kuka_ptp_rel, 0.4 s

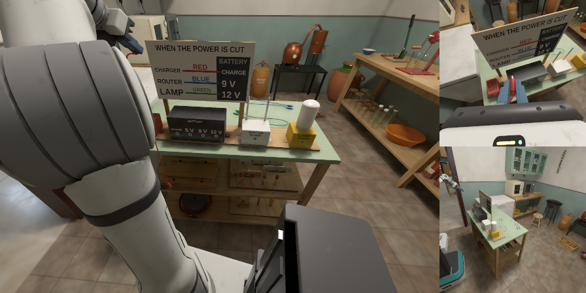R joints 42 0 79 -39 72 55, 337 -428 1262, -5 -75 -66, -100 8 -1, 12. Torso joints 328. Base. Head -75 40. Camera -54 68 1369, 20 -74 -64, -97 -26 0

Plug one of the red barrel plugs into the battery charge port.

GRIP(0.0)
